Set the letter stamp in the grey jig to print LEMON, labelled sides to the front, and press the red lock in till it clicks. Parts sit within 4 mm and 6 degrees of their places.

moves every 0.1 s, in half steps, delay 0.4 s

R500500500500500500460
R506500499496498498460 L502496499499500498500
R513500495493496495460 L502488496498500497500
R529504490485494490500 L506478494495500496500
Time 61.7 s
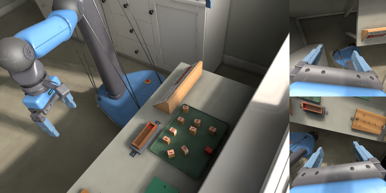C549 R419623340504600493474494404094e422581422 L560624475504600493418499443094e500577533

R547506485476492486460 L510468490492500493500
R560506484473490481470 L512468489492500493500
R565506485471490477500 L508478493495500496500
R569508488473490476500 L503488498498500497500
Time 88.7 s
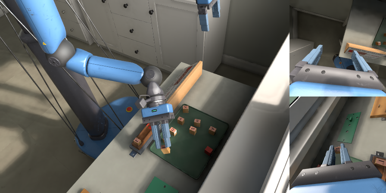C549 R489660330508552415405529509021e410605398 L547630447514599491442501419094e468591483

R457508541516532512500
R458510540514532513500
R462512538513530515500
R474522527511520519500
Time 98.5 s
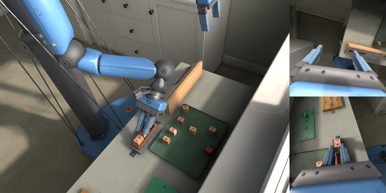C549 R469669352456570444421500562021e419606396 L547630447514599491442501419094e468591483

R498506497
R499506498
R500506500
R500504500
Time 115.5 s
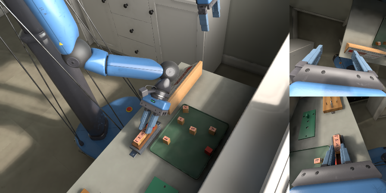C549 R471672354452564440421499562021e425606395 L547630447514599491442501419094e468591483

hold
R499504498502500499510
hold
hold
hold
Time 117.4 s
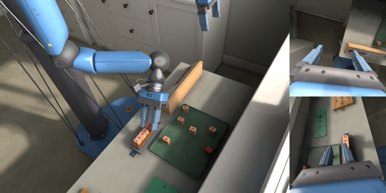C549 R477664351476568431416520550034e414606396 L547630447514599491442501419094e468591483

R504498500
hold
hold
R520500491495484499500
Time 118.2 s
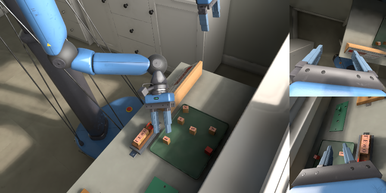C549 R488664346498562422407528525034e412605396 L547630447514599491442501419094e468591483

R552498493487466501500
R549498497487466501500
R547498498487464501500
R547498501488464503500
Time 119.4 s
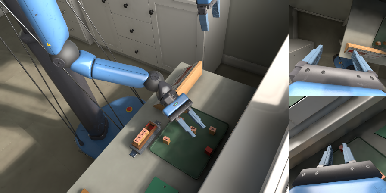C549 R520663343559541430420521444034e414605397 L547630447514599491442501419094e468591483

R530500524487466505500
R527502526487464505500
R525502527487464505500
R522500526489466504500
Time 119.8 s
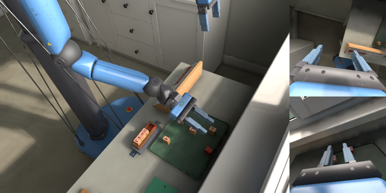C549 R528663347575537445437511423034e415606397 L547630447514599491442501419094e468591483

R519500528490466506500
R515502530488466507500
R512504530488466507500
R508504530488464507500
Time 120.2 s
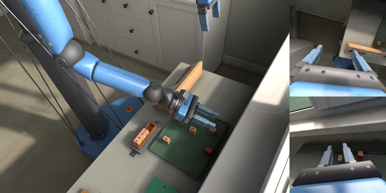C549 R535664353586536463460500408034e417606397 L547630447514599491442501419094e468591483

R506502531488464507500
R504502530488466507500
R501502530488466507500
R498504529488466507500
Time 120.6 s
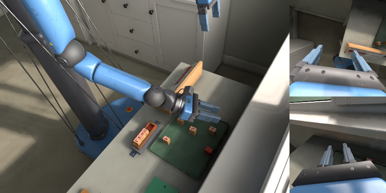C549 R538664359591537483485490402034e419606396 L547630447514599491442501419094e468591483

R494504526490466506500
R490504527491464508500
R487504526489464509500
R484504525489466509500
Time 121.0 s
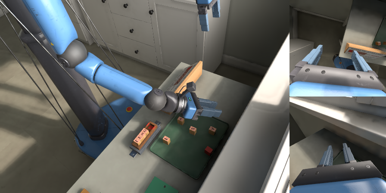C549 R539665366591542504513481403034e421606395 L547630447514599491442501419094e468591483

R481506523489466509500
R479506519490464510500
R476504518493464511500
R473506518493466511500
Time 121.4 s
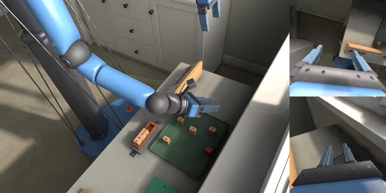C549 R537666372584548524540474412034e423606394 L547630447514599491442501419094e468591483

R472506516493466511500
R470506512494466513500
R467506510495466515500
R464506509495466515500
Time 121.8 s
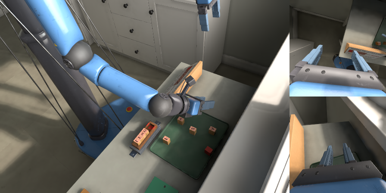C549 R532667377572556541564472428034e427605392 L547630447514599491442501419094e468591483

R464506509497466515500
R465508507498466517500
R464508505502468520500
R465508504505470520500
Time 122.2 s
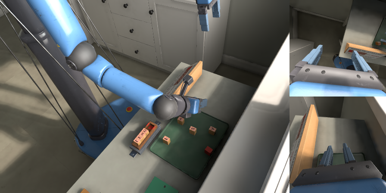C549 R525669380553565555582476449034e430605389 L547630447514599491442501419094e468591483

R469508502505474520500
R478506501504482516500
R487504501503490510500
hold
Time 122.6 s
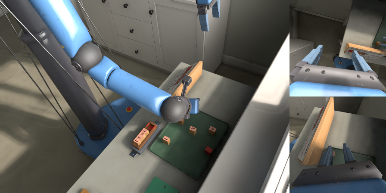C549 R518670381532570563594485469034e437604385 L547630447514599491442501419094e468591483

R498500501501500502500
hold
hold
R503506498500502500500
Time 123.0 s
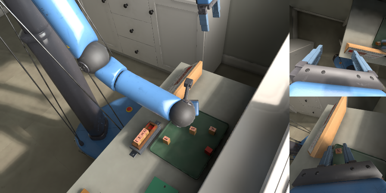C549 R512672381511571570599499485034e443602381 L547630447514599491442501419094e468591483

R502512496500504500500
R501516497
R500518500
R500514500
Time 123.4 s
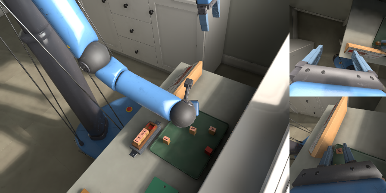C549 R512672381510570570599500486034e443602381 L547630447514599491442501419094e468591483

R500510500
hold
hold
R500498500498500501466
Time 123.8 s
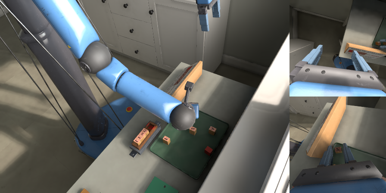C549 R512676381512570570599500484034e444601380 L547630447514599491442501419094e468591483

hold
hold
hold
hold
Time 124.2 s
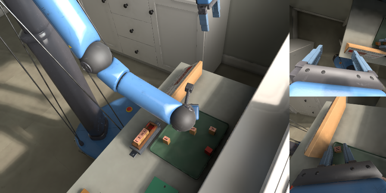C549 R512677381512570570599500484034e445601379 L547630447514599491442501419094e468591483

hold
hold
hold
R500494500497500495500
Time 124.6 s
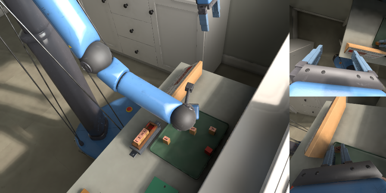C549 R512677381511571570599500484021e445601379 L547630447514599491442501419094e468591483

R503486498493502488500
R513480499492508482500
R522476499492516477500
R531478498493524476500
R536484495497530479500
R538488494501532481500
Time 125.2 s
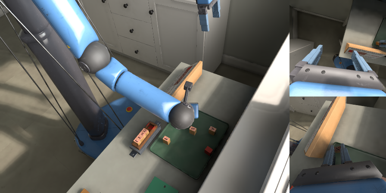C549 R513676381515572568599496483021e442602381 L547630447514599491442501419094e468591483

R540488493503534482500
R537488492504534484500
R533488490504532484500
R519494494503520489500
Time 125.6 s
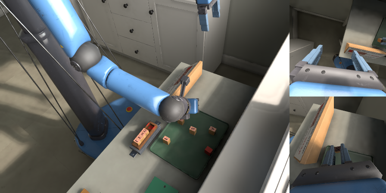C549 R519671380537571560592478468021e434604387 L547630447514599491442501419094e468591483

hold
hold
R513496495504514495500
R527490487507528489500
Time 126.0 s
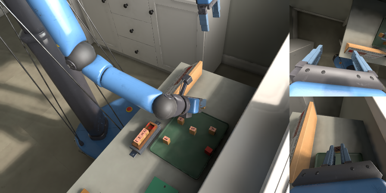C549 R528669378560563549578469445021e429605390 L547630447514599491442501419094e468591483

R529488486509534488500
R527488482509534488500
R524490482510534490500
R520492479510534490500
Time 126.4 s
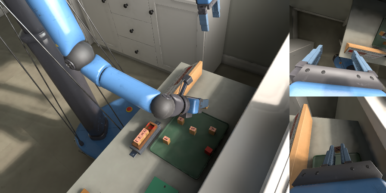C549 R530668378565560546572468439021e428605391 L547630447514599491442501419094e468591483

R518492478510534490500
R516492475511534491500
R511492475511534491500
R508492474513534490500
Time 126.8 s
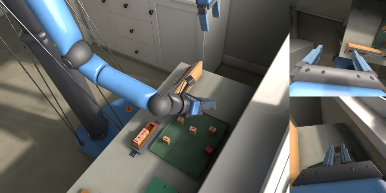C549 R536666374580551531551467421021e425606393 L547630447514599491442501419094e468591483

R506492474514536492500
R503494473512534493500
R498494473512534493500
R496494472514534492500
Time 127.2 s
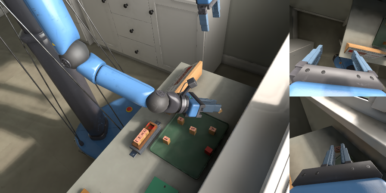C549 R539664369589543512527472408021e422606395 L547630447514599491442501419094e468591483

R492492470514534492500
R489494472512534493500
R487494473512534493500
R484494472514534492500
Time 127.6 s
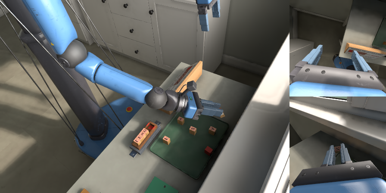C549 R540663363592538495503480402021e420606396 L547630447514599491442501419094e468591483

R480496473515534494500
R478498474513534495500
R475498477513534495500
R474496478515534494500
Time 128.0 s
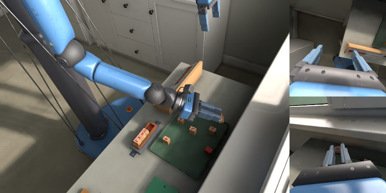C549 R538662357590535474476491403021e418606396 L547630447514599491442501419094e468591483

R470498480515534494500
R467498479513534495500
R465498483513534495500
R464500486515534494500
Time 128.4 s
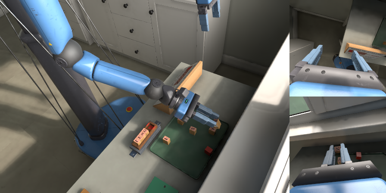C549 R534661351582534455451503413021e416606397 L547630447514599491442501419094e468591483

R463500487516534496500
R460500491514534496500
R459500493514534496500
R459502496514532496500
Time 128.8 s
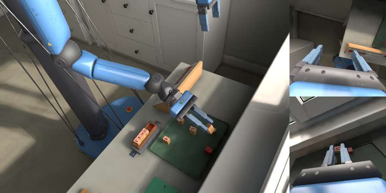C549 R526661346568537437429516432021e415606397 L547630447514599491442501419094e468591483

R456502500514534496500
R455502503515534498500
R455502505516534500500
R454502508516534500500
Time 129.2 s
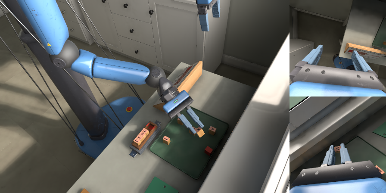C549 R517661344552543426414525455021e413605396 L547630447514599491442501419094e468591483

R453504511514534501500
R451504512515534503500
R453504515515534503500
R453504518514534504500
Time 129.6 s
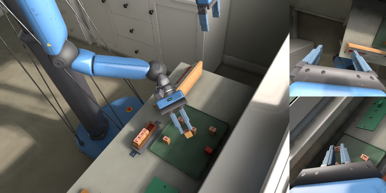C549 R507662344532552421406530482021e413605396 L547630447514599491442501419094e468591483

R452504521515534505500
R454504524516534507500
R455506526515532510500
R455506526514532513500
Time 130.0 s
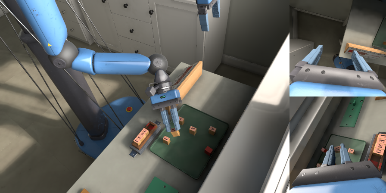C549 R497663347511562422405530510021e413605396 L547630447514599491442501419094e468591483

R455506526513532515500
R458508527512532516500
R463512524510528517500
R472514519508520518500
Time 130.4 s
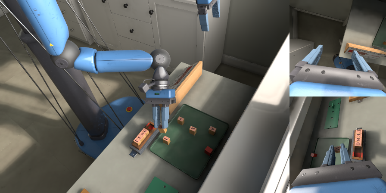C549 R486664352488570429410522537021e415606396 L547630447514599491442501419094e468591483

R483514510504510514500
R495510503502504508500
R500504500
R500500500
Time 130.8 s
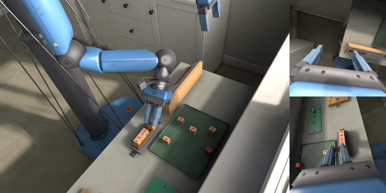C549 R477666358464573441419507558021e420606395 L547630447514599491442501419094e468591483

hold
hold
R498502497498498501500
R497504495
